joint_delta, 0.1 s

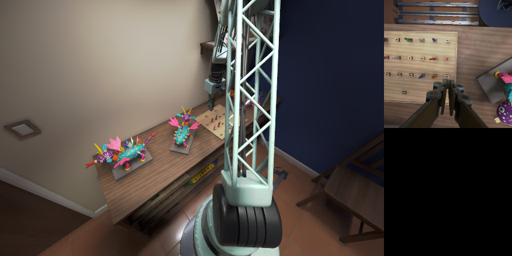R joints 40 37 107 0 31 -36, 613 -496 228, 6 -5 -100, 8 100 -5, 5. Torso joints 220. Camera 44 159 832, 56 -45 -70, -63 -78 0

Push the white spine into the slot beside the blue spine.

R491485506520516402495
